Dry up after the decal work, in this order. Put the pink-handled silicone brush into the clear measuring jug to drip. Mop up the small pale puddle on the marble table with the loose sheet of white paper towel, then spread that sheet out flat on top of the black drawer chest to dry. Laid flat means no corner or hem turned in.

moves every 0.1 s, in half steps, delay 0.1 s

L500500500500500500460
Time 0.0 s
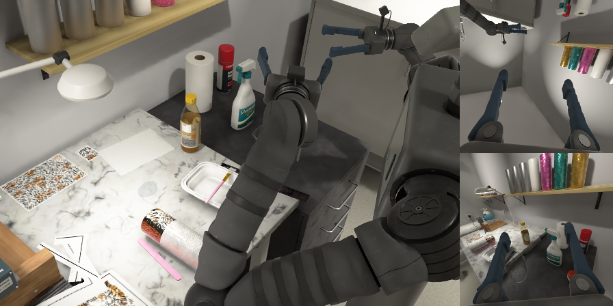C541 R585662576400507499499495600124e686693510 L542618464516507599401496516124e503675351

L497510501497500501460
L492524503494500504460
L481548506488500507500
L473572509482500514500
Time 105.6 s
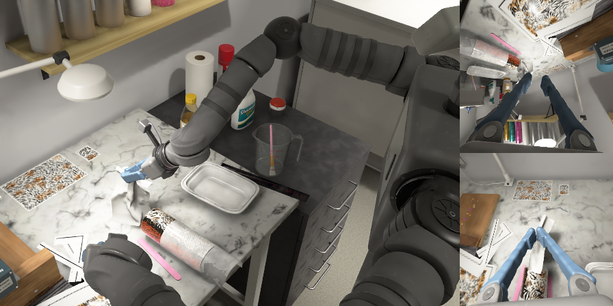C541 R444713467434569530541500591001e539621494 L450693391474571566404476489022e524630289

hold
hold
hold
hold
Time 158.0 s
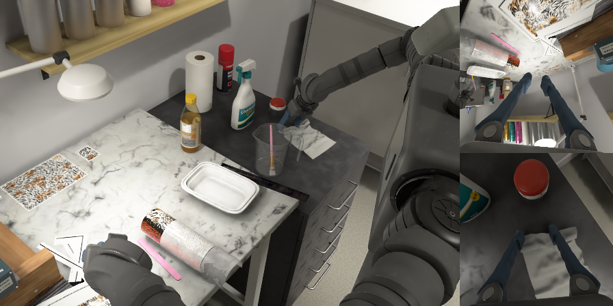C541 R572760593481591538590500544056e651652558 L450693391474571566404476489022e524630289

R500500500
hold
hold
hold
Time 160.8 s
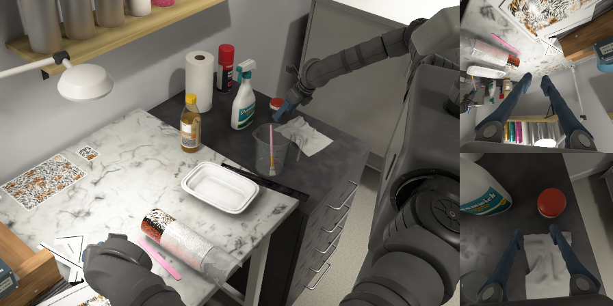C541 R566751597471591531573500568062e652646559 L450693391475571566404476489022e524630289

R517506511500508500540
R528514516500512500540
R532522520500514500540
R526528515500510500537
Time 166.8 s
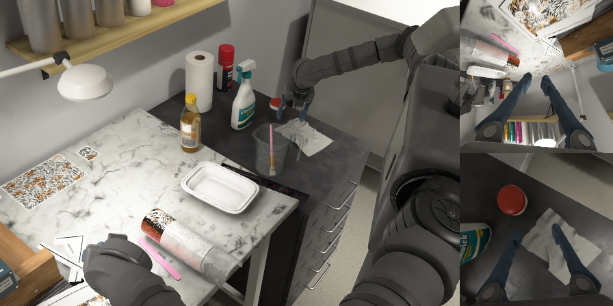C541 R574752596498595532600505491071e648652559 L450693391474571566404476489022e524630289

R515504487493548501500
R514504485494546499500
R514504485492546498500
R514502485491546500500
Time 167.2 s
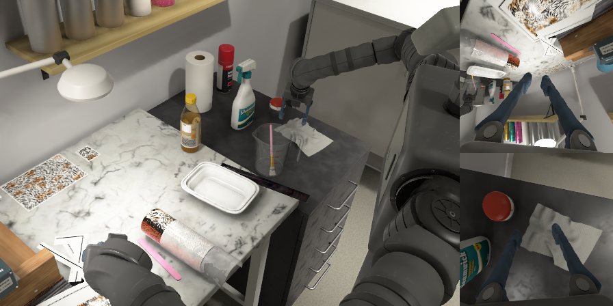C541 R576753593506596528594504465071e646655559 L450693391474571566404476489022e524630289

R515502487493548501500
R513502486493548501500
R513504486493548501500
R513504486491546500500
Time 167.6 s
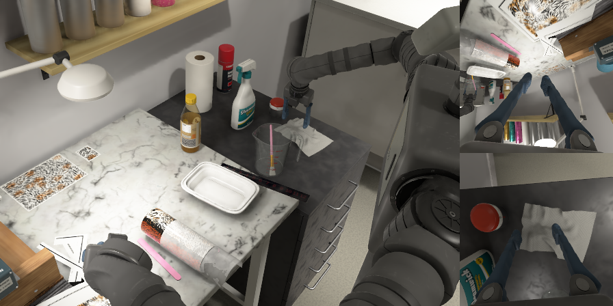C541 R578753591512597521581503441071e645656559 L450693391474571566404476489022e524630289

R512506488491546500500
R511514487494540499500
R510522489496530500500
R506528492498518499500
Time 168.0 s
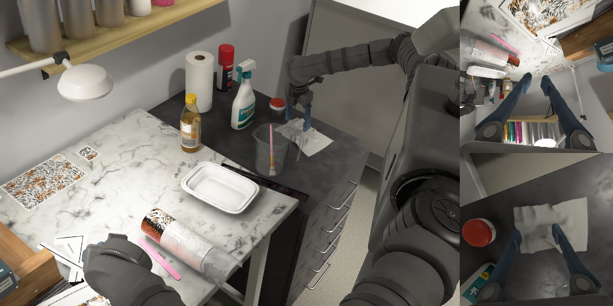C541 R580755589516598514565500424071e643658559 L450693391474571566404476489022e524630289

R504526495
R501518498
hold
hold
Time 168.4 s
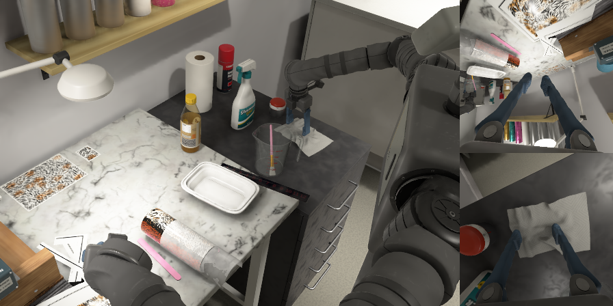C541 R581758588516598513562500421071e643660558 L450693391474571566404476489022e524630289

R500502500
hold
hold
R500502500
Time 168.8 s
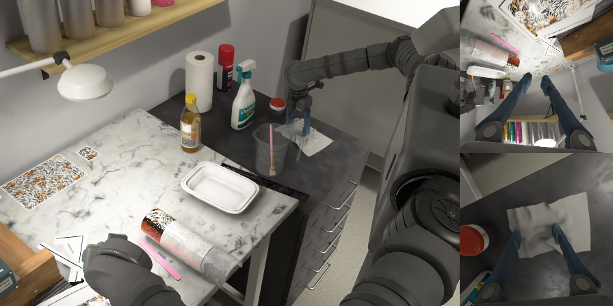C541 R581758588516598513562500421071e643660558 L450693391474571566404476489022e524630289

R500508500
R500512500
R500514500
R500514500
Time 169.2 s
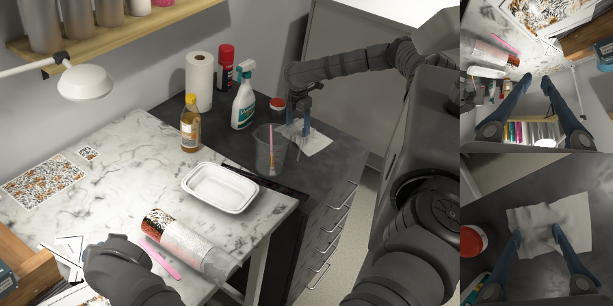C541 R581760588517598513562500421071e642660558 L450693391474571566404476489022e524630289

R500516500
R500516500
R500500500
hold
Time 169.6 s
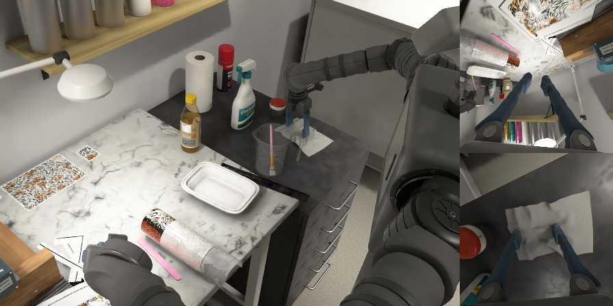C541 R581761588516598513562500422071e642661558 L450693391474571566404476489022e524630289

hold
hold
hold
hold
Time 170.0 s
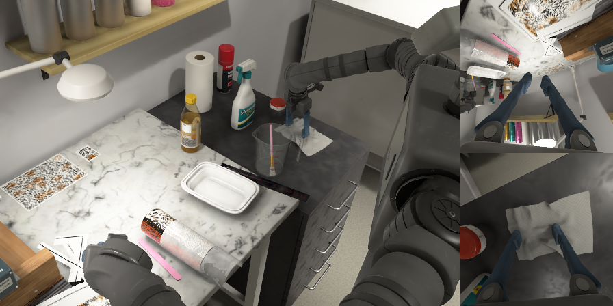C541 R581761588516598513562500422071e642661558 L450693391474571566404476489022e524630289

R500504500
R500506500500500500505
R497506501500496500500
R494506504500494500512
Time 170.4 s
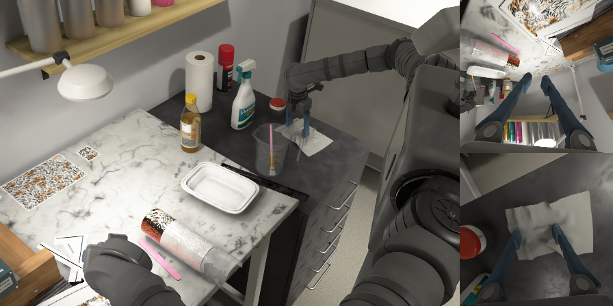C541 R581761589516598513562500422071e642661558 L450693391474571566404476489022e524630289

R491506505500490500500
R489506504500490500509
R487506505500488500500
R487506505500490500500
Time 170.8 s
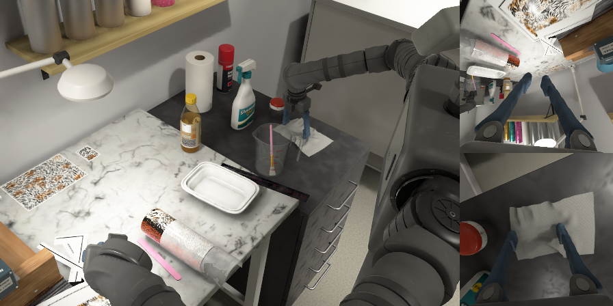C541 R579761589516598514566500425089e641662558 L450693391474571566404476489022e524630289

R489506504499492502500
hold
hold
R498504499
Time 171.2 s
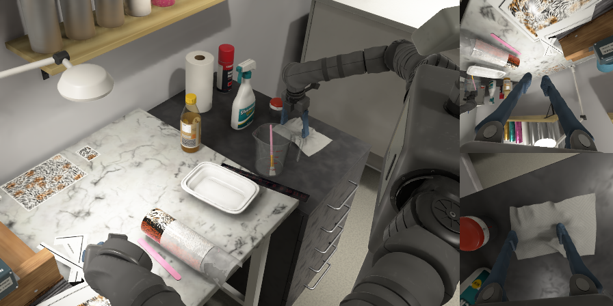C541 R578761590515598514569500427090e641663558 L450693391474571566404476489022e524630289

R498494499
R498480499
R500460500
R500446500
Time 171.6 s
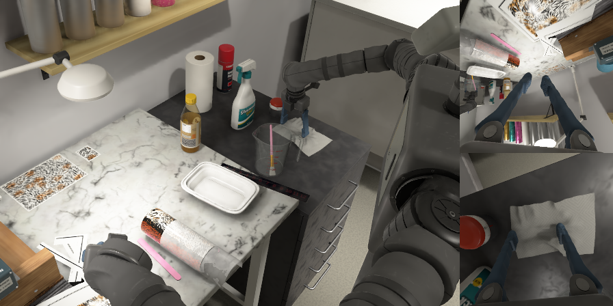C541 R578759590515598514569500428089e641662558 L450693391474571566404476489022e524630289

R502456501
R500474500
hold
hold
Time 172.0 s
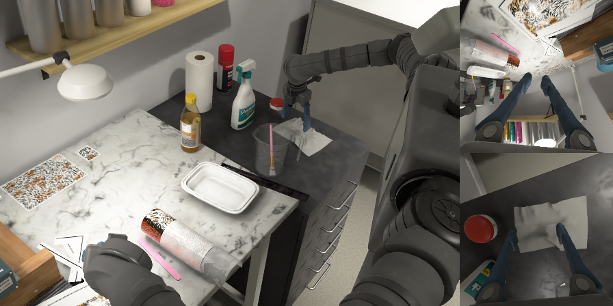C541 R578753590514598514569500428089e643658559 L450693391474571566404476489022e524630289

hold
hold
R500500500501494498481
R500500500503486499500
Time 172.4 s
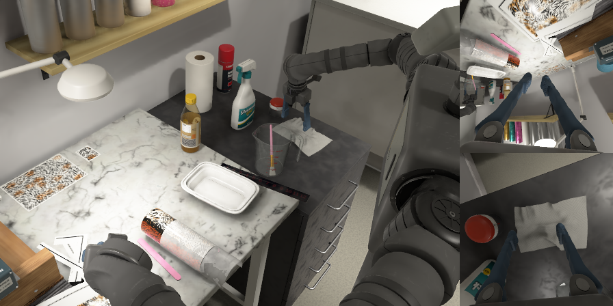C541 R578753590515598514569500428089e643658559 L450693391475571566404476489022e524630289

R502500501503474499500
R502502501504464500500
R503502499504456500500
R503502499504454500500
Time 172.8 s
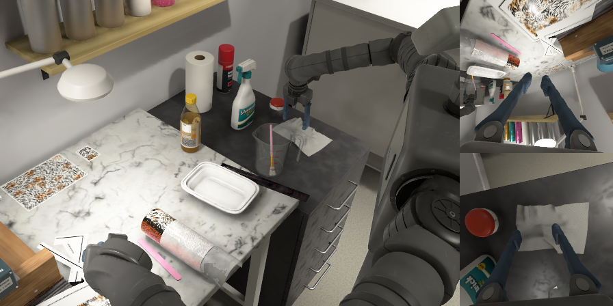C541 R578753590512597519581501441070e644656559 L450693391475571566404476489022e524630289

R503500499504454500500
R503500499504454500500
R503500499504452500500
R502500501504452500500
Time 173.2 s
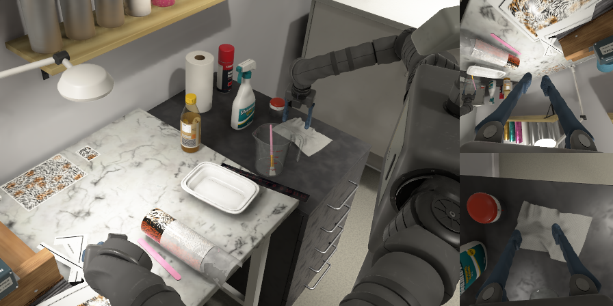C541 R578753590507597523592502461070e647654559 L450693391475571566404476489022e524630289

R501500498504452500500
R501500498504454500500
R503502499504454500500
R502500501504454500500
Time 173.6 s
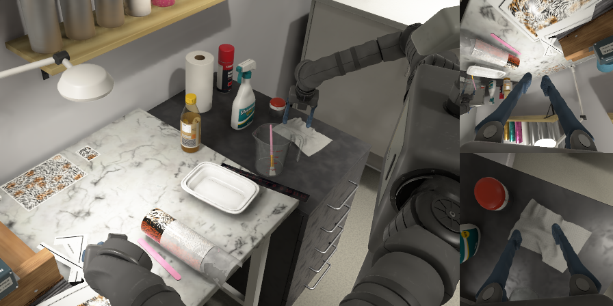C541 R579753589501596527599503488070e649650559 L450693391474571566404476489022e524630289

R503502499503454499500
R501500498504454500500
R500500500504454500500
R501502498504452500500
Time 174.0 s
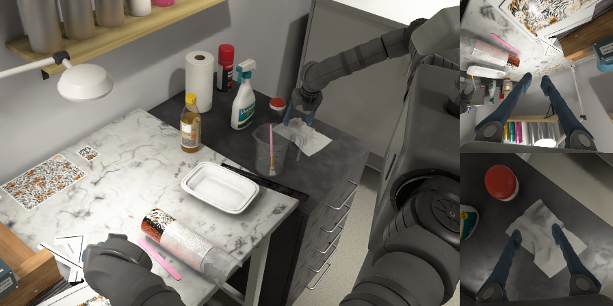C541 R579753589494596529599502514070e652646559 L450693391475571566404476489022e524630289

R501502498504452500500
R501502498504452500500
R501500498504454500500
R500500500504454500500
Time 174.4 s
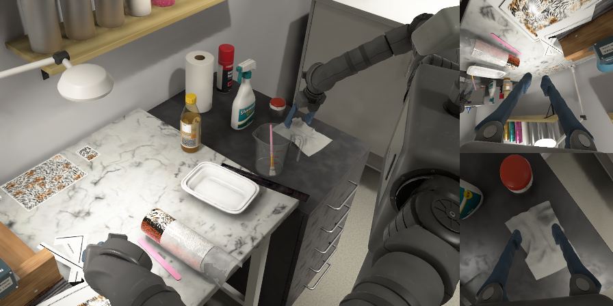C541 R579753589486595528592501540070e653642559 L450693391474571566404476489022e524630289

R499502497504454502500
R501504498504454500500
R504510497503462499500
R506518496503470499500
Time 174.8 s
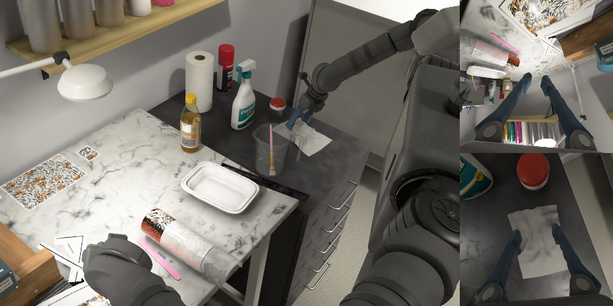C541 R579754589479594526576500564070e655638559 L450693391474571566404476489022e524630289

R505522498
R503524499
R500518500
hold
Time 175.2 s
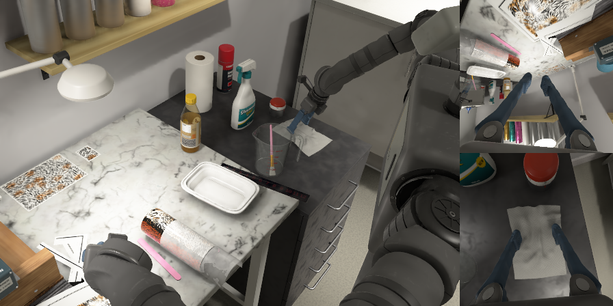C541 R580757589477594525571499570070e655639559 L450693391474571566404476489022e524630289

hold
hold
hold
R500504500
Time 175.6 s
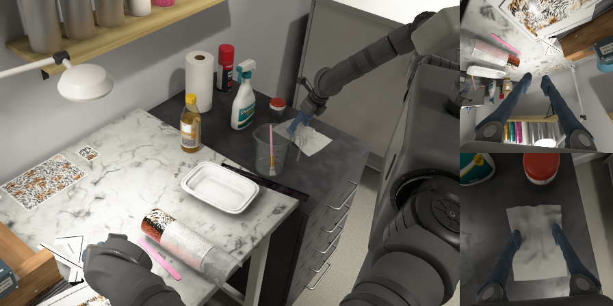C541 R580758589477594525571499570070e655640559 L450693391474571566404476489022e524630289

R500508500
R500512500
R502514501
R502514501
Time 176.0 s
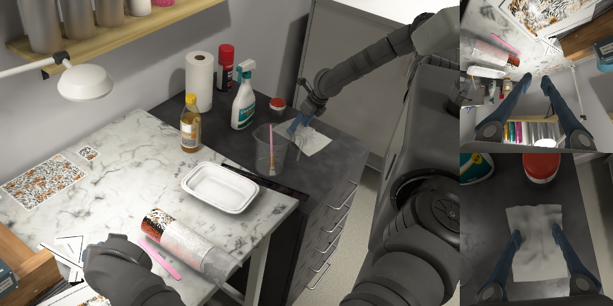C541 R580759589477594525572499570070e654641559 L450693391474571566404476489022e524630289

R500516500
R500516500
R500500500
hold
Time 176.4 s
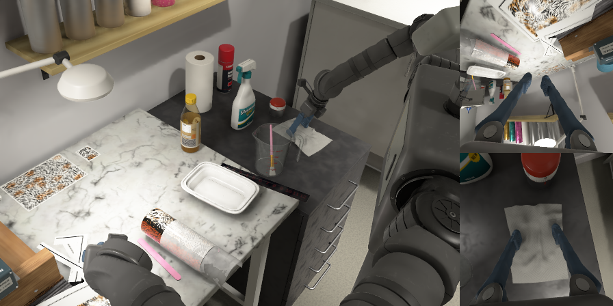C541 R580760589476594524571500570070e654642559 L450693391474571566404476489022e524630289

hold
hold
hold
hold
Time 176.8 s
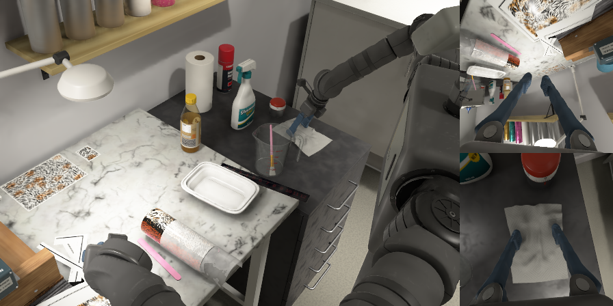C541 R580760589477594525572499570070e654642559 L450693391474571566404476489022e524630289

R500504500500498500500
R500506500500498500507
R498506499500500500500
R496506498500502500514
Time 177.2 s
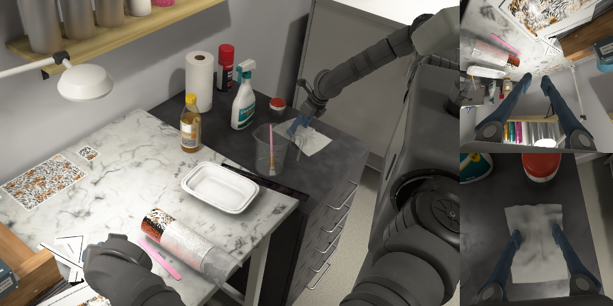C541 R580760589476594524571500570070e654642559 L450693391474571566404476489022e524630289

R494506499
R491506500500502500522
R493506501
R493504501500502500500
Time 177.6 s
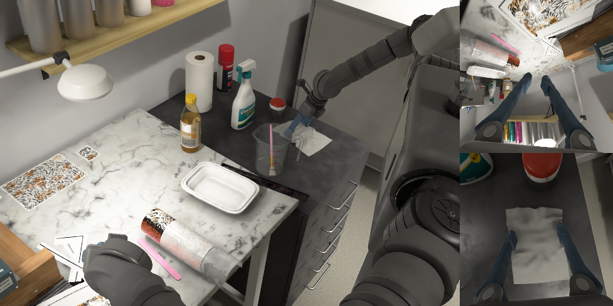C541 R579761589477594524572500570093e654643559 L450693391474571566404476489022e524630289

hold
hold
hold
hold
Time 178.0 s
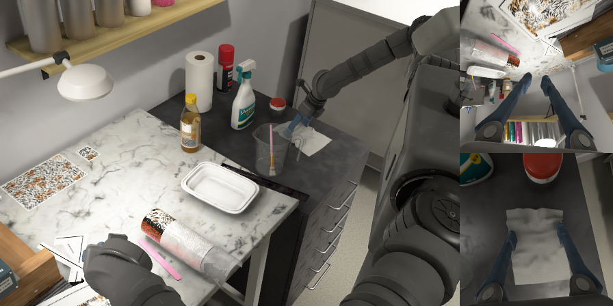C541 R578761589477594524572500569093e654643559 L450693391474571566404476489022e524630289

R498494499
R498478499
R497450501
R499428502
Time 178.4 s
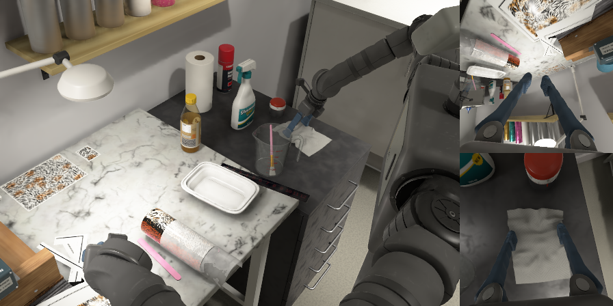C541 R578759588477594524572500569093e654642559 L450693391474571566404476489022e524630289

R499438502
R500464500
hold
hold
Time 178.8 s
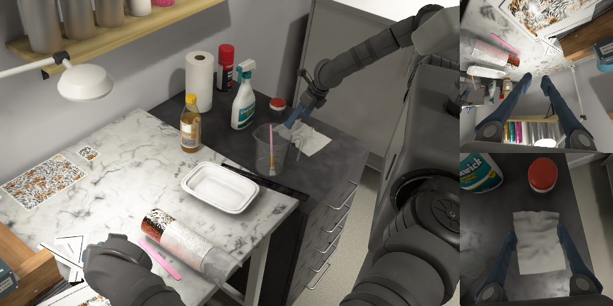C541 R578750589477594525572500569093e655634559 L450693391474571566404476489022e524630289

hold
R502500501500508500494
R504500502498516499500
R505502503496526500500
